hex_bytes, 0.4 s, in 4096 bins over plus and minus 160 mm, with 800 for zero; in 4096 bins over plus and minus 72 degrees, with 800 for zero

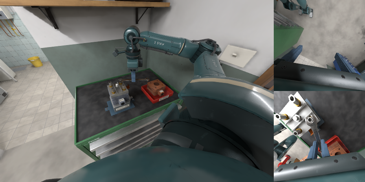R -18 289 420, 0 100 0, 0 0 100, 13. L -521 184 -159, 0 100 -1, -70 0 -72, 110. Base. Head -46 42. Camera 459, 0 67 74, 100 0 0

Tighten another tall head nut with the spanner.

7F68C47E97A980079FFF98008008008008008000007FA805800800800
